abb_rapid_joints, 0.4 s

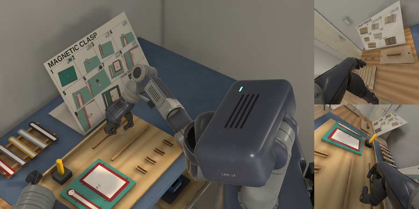R joints 84 53 -33 47 63 -94 -89, 336 -626 39, 0 1 -100, 86 51 0, 16, tips 17 24 106, 17 67 107, 6 43 73, -10 40 65, -21 39 59. L joints -53 64 30 81 -45 -98 6, 547 -43 268, 0 0 -100, -100 0 0, 96, tips 15 12 123, 21 -106 124, 4 -106 125, -13 -107 122, -28 -104 102. Torso joints 583. Base. Camera 206 420 1167, 0 -73 -69, -100 0 0
T_ROB_R: MoveAbsJ [84.2,52.8,-32.6,46.7,62.8,-94.5,-88.7], vmax, fine, tool0;
T_ROB_R: g_MoveTo 15.8;
T_ROB_R: Set_thumb [16.7,24.2,106.0];
T_ROB_R: Set_index [17.4,66.8,107.0];
T_ROB_R: Set_middle [6.4,43.4,73.3];
T_ROB_R: Set_ring [-10.0,40.1,64.9];
T_ROB_R: Set_little [-21.5,39.3,58.9];
T_ROB_L: MoveAbsJ [-53.4,63.8,30.4,81.4,-44.9,-97.7,6.5], vmax, fine, tool0;
T_ROB_L: g_MoveTo 96.0;
T_ROB_L: Set_thumb [15.1,12.0,123.1];
T_ROB_L: Set_index [21.1,-105.7,124.2];
T_ROB_L: Set_middle [4.0,-106.2,125.3];
T_ROB_L: Set_ring [-12.5,-106.9,121.5];
T_ROB_L: Set_little [-28.1,-104.4,102.2];
Set_torso [582.8];
Set_base [0.0,0.0,0.0];

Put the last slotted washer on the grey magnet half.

T_ROB_R: MoveAbsJ [82.9,56.2,-31.6,39.1,62.8,-92.1,-91.8], vmax, fine, tool0;
T_ROB_R: g_MoveTo 14.3;
T_ROB_R: Set_thumb [17.7,26.2,107.0];
T_ROB_R: Set_index [17.3,67.8,108.0];
T_ROB_R: Set_middle [6.4,43.3,74.3];
T_ROB_R: Set_ring [-10.0,40.1,65.9];
T_ROB_R: Set_little [-21.5,39.3,59.9];
